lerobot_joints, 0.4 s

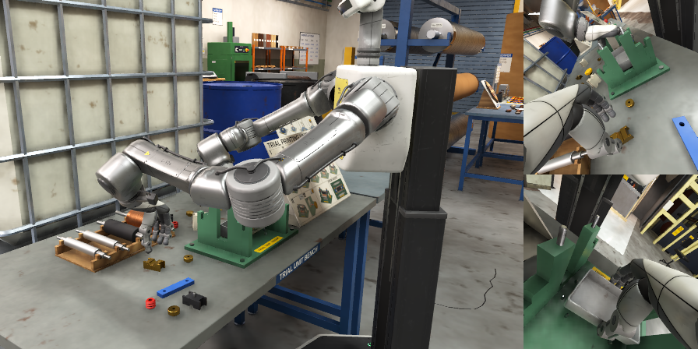R joints 56 26 -65 115 94 -81 -57, 393 52 64, 1 -1 -100, -86 51 -1, 72, tips 11 6 134, 25 95 135, 7 95 135, -11 95 131. L joints 46 51 -42 91 102 -84 -71, 604 248 72, 0 0 -100, 34 94 0, 42, tips 14 -21 134, 25 -79 135, 6 -80 135, -11 -81 131. Torso joints 720. Base. Camera 318 1279 539, 2 -97 -26, -100 -3 2
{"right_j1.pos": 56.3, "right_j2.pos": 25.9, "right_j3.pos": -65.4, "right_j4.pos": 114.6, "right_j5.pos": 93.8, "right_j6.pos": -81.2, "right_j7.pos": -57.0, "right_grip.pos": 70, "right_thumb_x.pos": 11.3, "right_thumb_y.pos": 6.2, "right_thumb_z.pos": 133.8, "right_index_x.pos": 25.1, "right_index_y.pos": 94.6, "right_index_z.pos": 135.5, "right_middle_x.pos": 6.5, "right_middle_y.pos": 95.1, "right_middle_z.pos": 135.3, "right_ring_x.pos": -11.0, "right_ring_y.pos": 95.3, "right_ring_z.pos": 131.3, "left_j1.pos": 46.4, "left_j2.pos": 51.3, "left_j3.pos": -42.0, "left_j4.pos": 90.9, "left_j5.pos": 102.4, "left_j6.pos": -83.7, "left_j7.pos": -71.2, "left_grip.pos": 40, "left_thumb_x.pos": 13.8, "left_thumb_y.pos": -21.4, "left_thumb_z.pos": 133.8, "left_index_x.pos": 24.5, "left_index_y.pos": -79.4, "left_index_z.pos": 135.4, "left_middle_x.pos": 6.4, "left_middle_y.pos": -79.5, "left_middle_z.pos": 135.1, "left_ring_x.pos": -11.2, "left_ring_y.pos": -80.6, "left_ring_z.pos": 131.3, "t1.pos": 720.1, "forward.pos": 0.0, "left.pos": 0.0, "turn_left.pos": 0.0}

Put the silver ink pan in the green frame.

{"right_j1.pos": 56.1, "right_j2.pos": 26.2, "right_j3.pos": -65.4, "right_j4.pos": 114.9, "right_j5.pos": 93.6, "right_j6.pos": -81.0, "right_j7.pos": -57.2, "right_grip.pos": 55, "right_thumb_x.pos": 13.3, "right_thumb_y.pos": 34.2, "right_thumb_z.pos": 130.8, "right_index_x.pos": 24.1, "right_index_y.pos": 78.6, "right_index_z.pos": 134.5, "right_middle_x.pos": 6.4, "right_middle_y.pos": 86.1, "right_middle_z.pos": 134.3, "right_ring_x.pos": -11.0, "right_ring_y.pos": 91.4, "right_ring_z.pos": 131.3, "left_j1.pos": 46.3, "left_j2.pos": 51.4, "left_j3.pos": -41.9, "left_j4.pos": 91.1, "left_j5.pos": 102.4, "left_j6.pos": -83.7, "left_j7.pos": -71.0, "left_grip.pos": 41, "left_thumb_x.pos": 14.0, "left_thumb_y.pos": -21.1, "left_thumb_z.pos": 134.1, "left_index_x.pos": 24.7, "left_index_y.pos": -79.9, "left_index_z.pos": 135.5, "left_middle_x.pos": 6.4, "left_middle_y.pos": -79.4, "left_middle_z.pos": 135.3, "left_ring_x.pos": -11.2, "left_ring_y.pos": -80.4, "left_ring_z.pos": 131.3, "t1.pos": 720.2, "forward.pos": 0.3, "left.pos": 0.0, "turn_left.pos": 0.0}
